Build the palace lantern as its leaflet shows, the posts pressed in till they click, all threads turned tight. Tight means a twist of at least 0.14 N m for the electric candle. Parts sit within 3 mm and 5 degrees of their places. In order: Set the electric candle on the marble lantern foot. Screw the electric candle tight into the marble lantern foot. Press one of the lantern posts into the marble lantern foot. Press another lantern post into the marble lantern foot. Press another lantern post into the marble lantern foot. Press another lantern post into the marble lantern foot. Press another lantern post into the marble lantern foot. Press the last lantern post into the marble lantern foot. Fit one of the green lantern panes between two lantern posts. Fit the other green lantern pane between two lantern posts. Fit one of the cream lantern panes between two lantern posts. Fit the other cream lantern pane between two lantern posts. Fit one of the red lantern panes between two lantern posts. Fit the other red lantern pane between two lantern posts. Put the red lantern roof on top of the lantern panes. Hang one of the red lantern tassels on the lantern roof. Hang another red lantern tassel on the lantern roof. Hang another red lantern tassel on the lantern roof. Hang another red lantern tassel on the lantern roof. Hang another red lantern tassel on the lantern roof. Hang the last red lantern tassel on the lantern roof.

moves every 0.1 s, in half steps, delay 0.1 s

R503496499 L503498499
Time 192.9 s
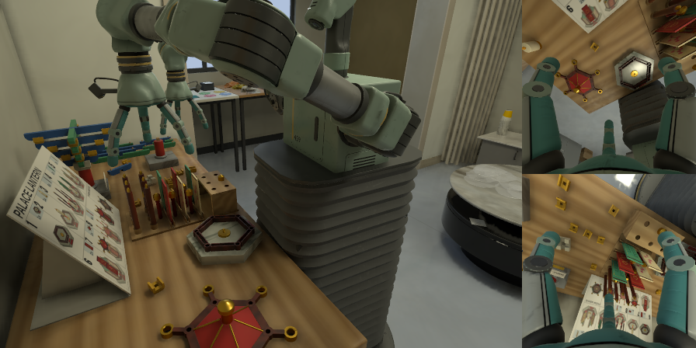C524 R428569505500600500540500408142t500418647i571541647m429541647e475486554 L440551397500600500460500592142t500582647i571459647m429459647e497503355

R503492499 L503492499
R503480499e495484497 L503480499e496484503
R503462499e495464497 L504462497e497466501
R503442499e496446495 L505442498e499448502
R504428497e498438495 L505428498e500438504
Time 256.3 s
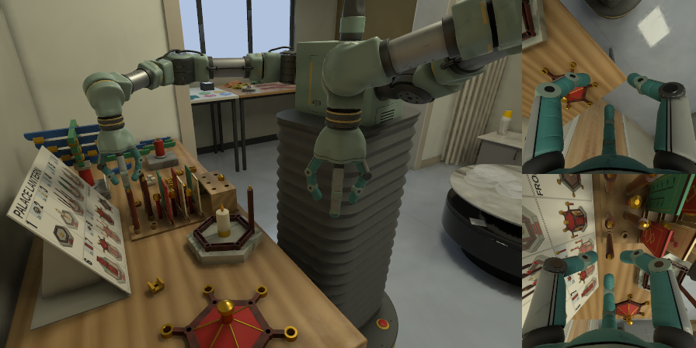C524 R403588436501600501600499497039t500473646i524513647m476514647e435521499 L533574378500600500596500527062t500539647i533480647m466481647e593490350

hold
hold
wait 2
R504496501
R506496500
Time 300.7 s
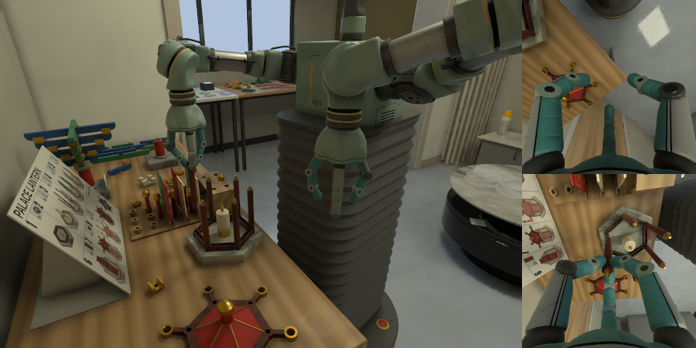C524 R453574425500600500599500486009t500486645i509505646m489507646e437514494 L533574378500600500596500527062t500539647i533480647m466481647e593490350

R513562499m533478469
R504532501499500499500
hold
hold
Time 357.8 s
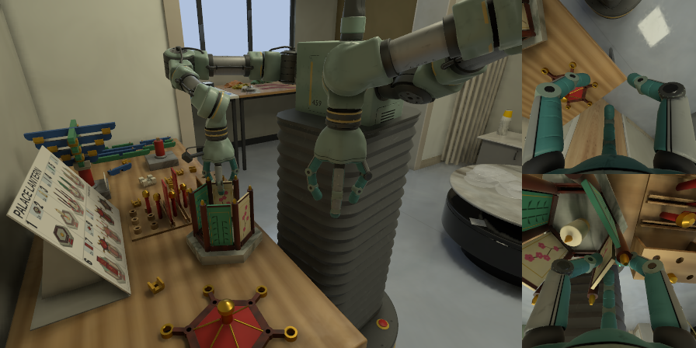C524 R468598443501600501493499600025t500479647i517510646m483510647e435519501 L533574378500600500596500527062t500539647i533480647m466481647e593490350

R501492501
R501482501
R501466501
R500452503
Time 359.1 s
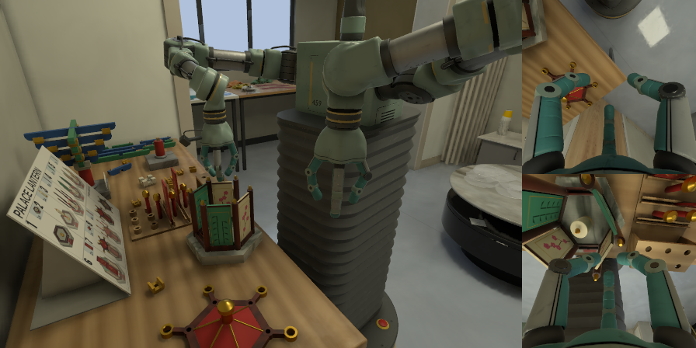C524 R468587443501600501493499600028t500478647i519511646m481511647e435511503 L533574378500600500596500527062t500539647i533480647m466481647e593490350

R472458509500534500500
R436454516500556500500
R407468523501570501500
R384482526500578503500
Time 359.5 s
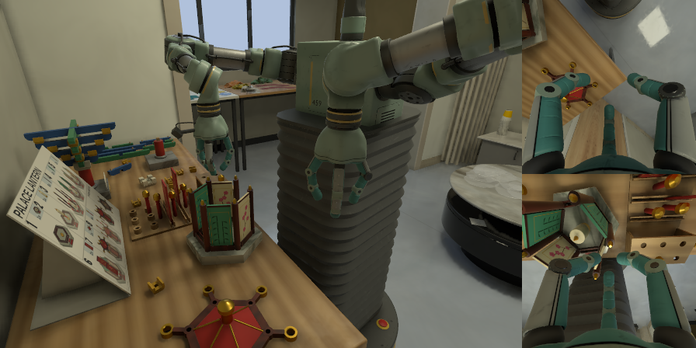C524 R462582444501600501512499599028t500478647i519511646m481511647e435509506 L533574378500600500596500527062t500539647i533480647m466481647e593490350

R374492528500582503500
R371496530500584503500
R371502530499584501500
R377514528499582501500
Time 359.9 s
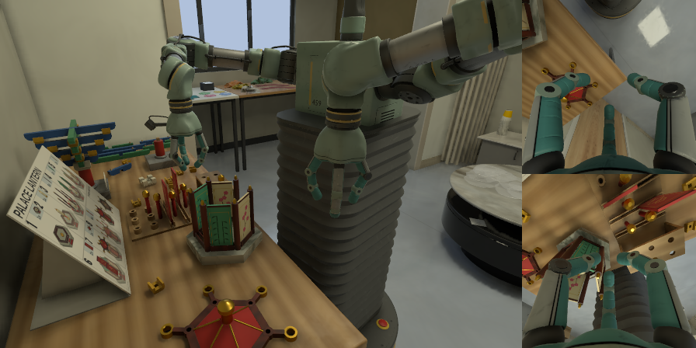C524 R443581448501600501553499584028t500478647i519511646m481511647e434510516 L533574378500600500596500527062t500539647i533480647m466481647e593490350

R388532525499580501500
R419550519500566503500
R452560514500550503500
R479546507500530503500
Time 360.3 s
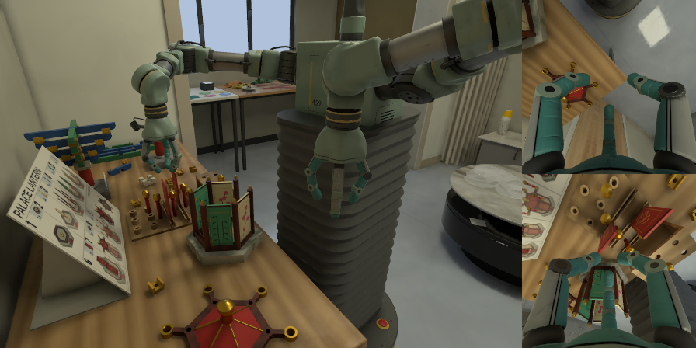C524 R426586451501600500583500556028t500478647i519511646m481511647e433514521 L533574378500600500596500527062t500539647i533480647m466481647e593490350

R494526503
hold
hold
R504498501500500500500
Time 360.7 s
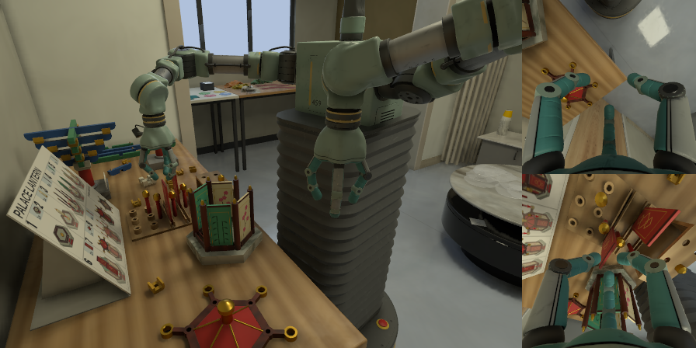C524 R424591452500600500588500547028t500478647i519511646m481511647e433518521 L533574378500600500596500527062t500539647i533480647m466481647e593490350

R501498501
hold
hold
R501522501t500505500i496498500m505498500e500506492
R503542500e499520484
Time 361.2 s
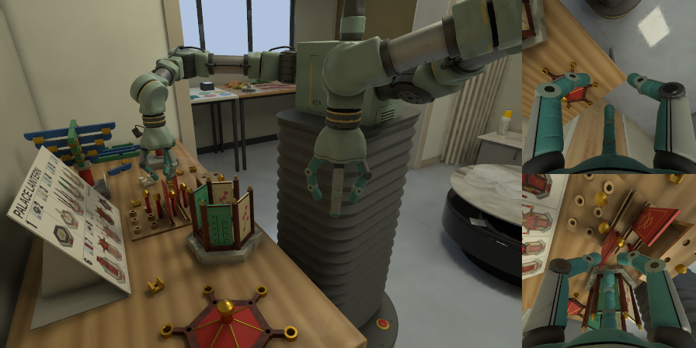C524 R424591452500600500588500547028t500478647i519511646m481511647e433519521 L533574378500600500596500527062t500539647i533480647m466481647e593490350

R504550501t500505500i496498500m505497500
R501538501t500505500i496498500m505497500
R501522501t500505500i496498500m505497500
Rt500505500i496498500m505497500
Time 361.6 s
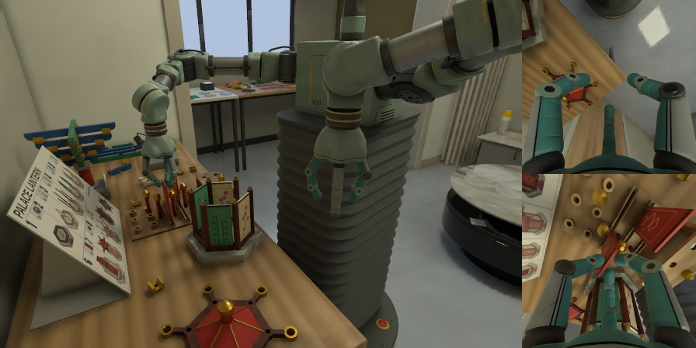C524 R424598451500600500588500547017t500484647i515509647m486508647e433521520 L533574378500600500596500527062t500539647i533480647m466481647e593490350

Rt500505500i496497500m505497500
Rt500501500i496497500m501499500
Ri496497500
Ri495497499
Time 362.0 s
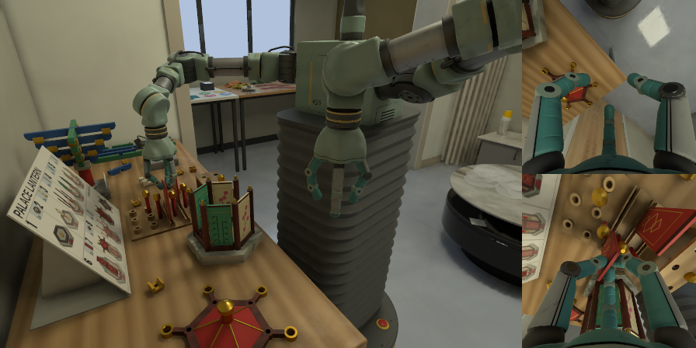C524 R424599451500600500588500547008t500488647i511507647m491506648e433522519 L533574378500600500596500527062t500539647i533480647m466481647e593490350

Rt500507497i493496496m508495496
R501494501t500519490i481488486m522487485
R501476501t500529481i471482473m532481471
R501454501t500531478i469480469m532479468
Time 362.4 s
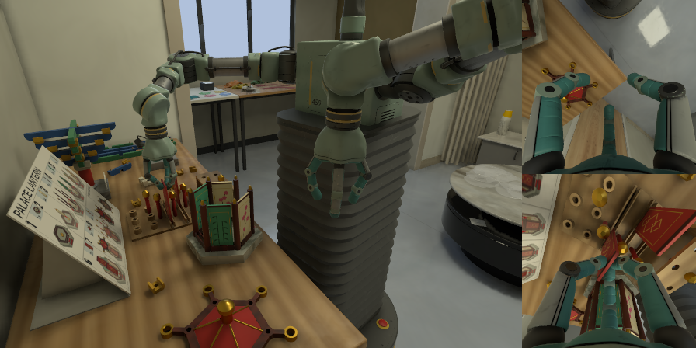C524 R424599451500600500588500547002t500489647i506505646m494505646e433522519 L533574378500600500596500527062t500539647i533480647m466481647e593490350

R503434503i468480468m532479467
R503426503t500529479
R503420503
R501420501i469480469
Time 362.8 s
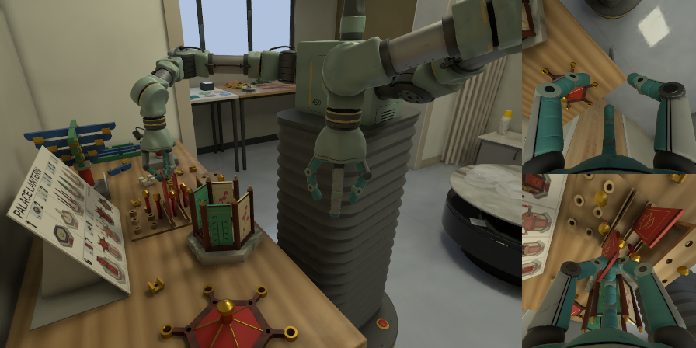C524 R424592452500600500588500547000t500490646i505505645m496505645e433518520 L533574378500600500596500527062t500539647i533480647m466481647e593490350

R501418501
R501414501
R503402500
R506386500500498500500
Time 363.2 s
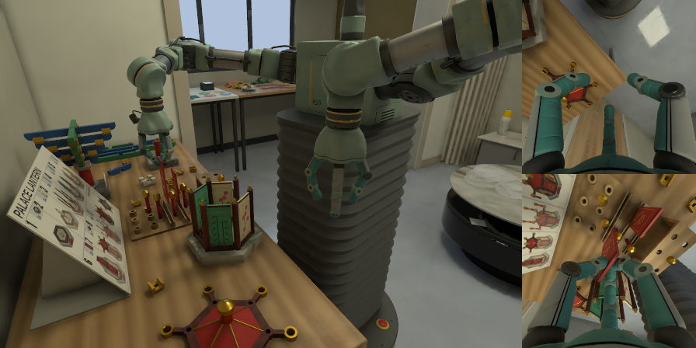C524 R424579452500600500588500547000t500490646i505505645m496505645e434511521 L533574378500600500596500527062t500539647i533480647m466481647e593490350

R520374497
R538370493500496500500
R568382486
R595400481501496499500
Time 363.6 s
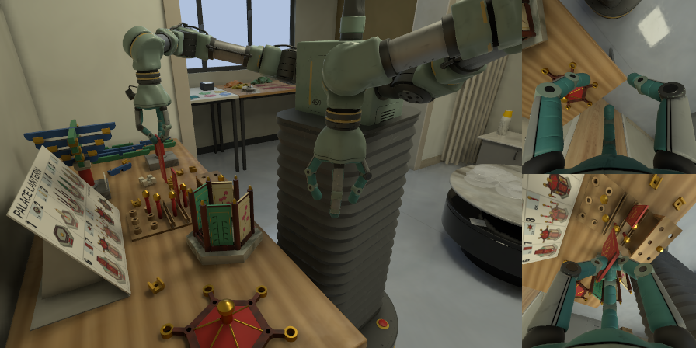C524 R426561451500600500588501548000t500490646i505505645m496505645e436501522 L533574378500600500596500527062t500539647i533480647m466481647e593490350

R617428475501496499500
R630450474501496499500
R637472472500496500500
R641486474500496500500
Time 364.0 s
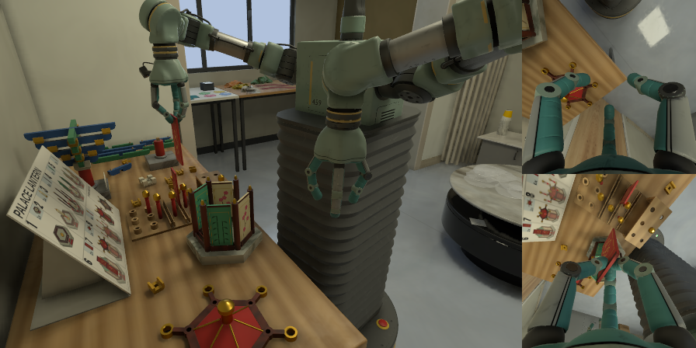C524 R442548447500600500587500550000t500490646i505505645m496505645e438493518 L533574378500600500596500527062t500539647i533480647m466481647e593490350

R643494472500496500500
R643498472500496497500
R643508472500496497500
R638522474500496497500
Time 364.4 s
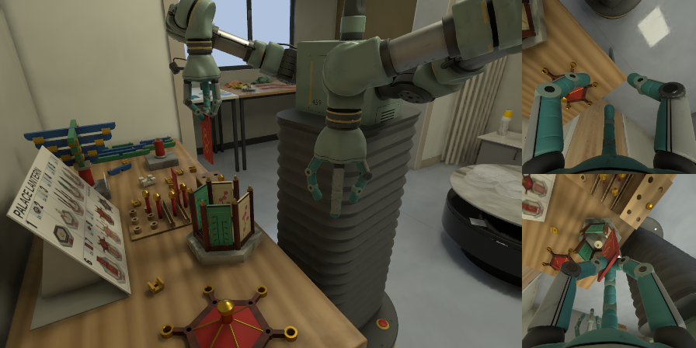C524 R464546443499600500585501552000t500490646i505505645m496505645e440491508 L533574378500600500596500527062t500539647i533480647m466481647e593490350

R622550477500496500500e514522409
R600580481500496500500
R566608490499496499500
R538626496
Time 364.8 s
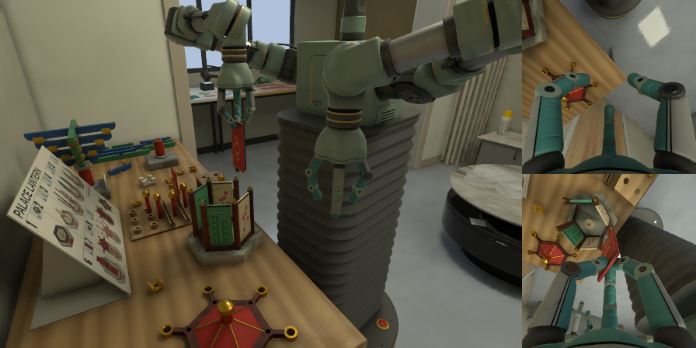C524 R484553438499600501584500554000t500490646i505505645m496505645e442493494 L533574378500600500596500527062t500539647i533480647m466481647e593490350

R516636501
R504638504
R501626504m531480468
R501606504
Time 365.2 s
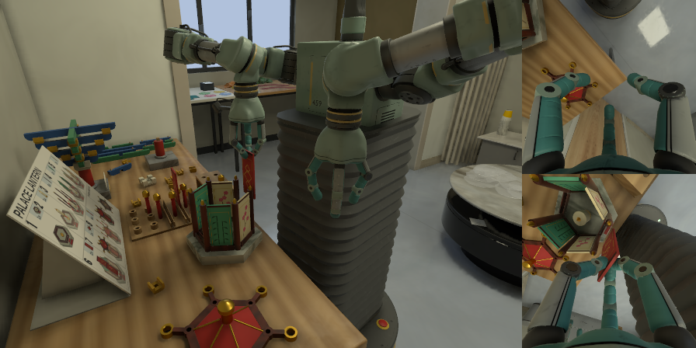C524 R489573437500600500584500555000t500490646i505505645m496505645e440507488 L533574378500600500596500527062t500539647i533480647m466481647e593490350

R503568503
R503536503
hold
hold
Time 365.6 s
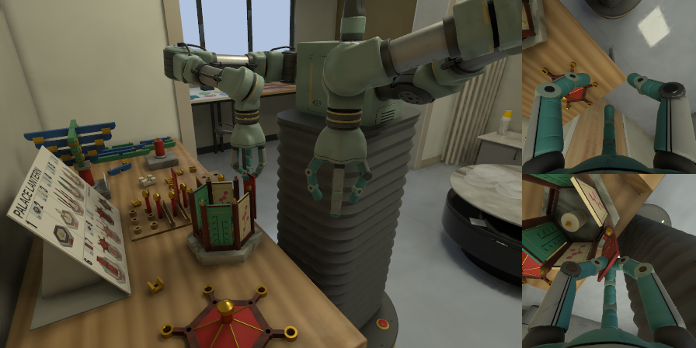C524 R489587437500600500584500555000t500490646i505505645m496505645e439516486 L533574378500600500596500527062t500539647i533480647m466481647e593490350

R500498503
hold
R494498500
R486500497500504500500
R479502493
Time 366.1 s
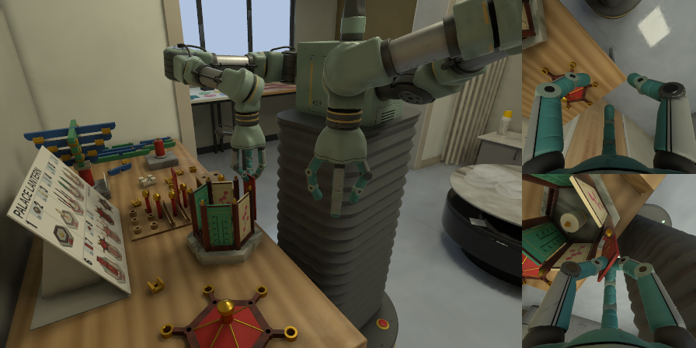C524 R489588437500600500584500555000t500490646i505505645m496505645e439517486 L533574378500600500596500527062t500539647i533480647m466481647e593490350

R476504490
R479504490499502501500
R486506492
R490508496
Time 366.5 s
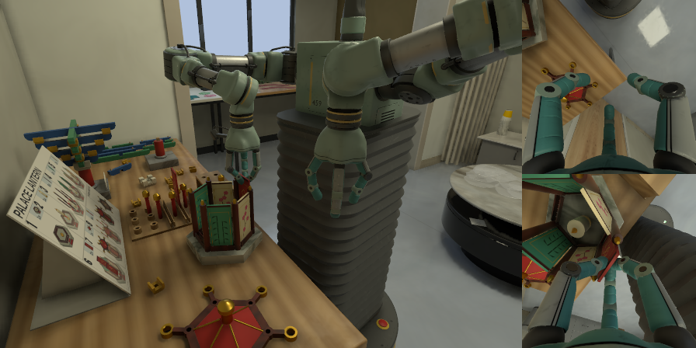C524 R485589436500600500585500553000t500490646i505505645m496505645e439517487 L533574378500600500596500527062t500539647i533480647m466481647e593490350

R496514499
R499518501
R501520504
R503520503
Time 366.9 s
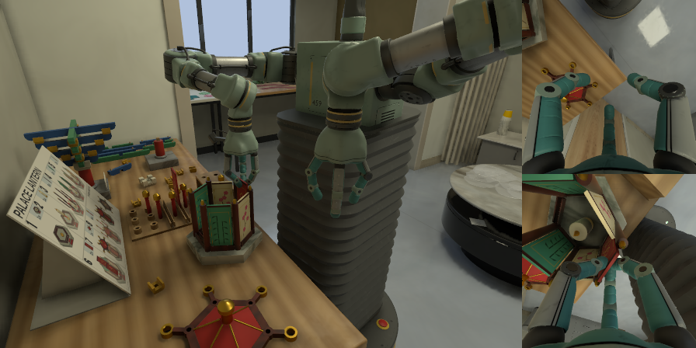C524 R484591435500600500585500553000t500490646i505505645m496505645e439518487 L533574378500600500596500527062t500539647i533480647m466481647e593490350

R504524504t500528480
R501526504
R501524504
hold
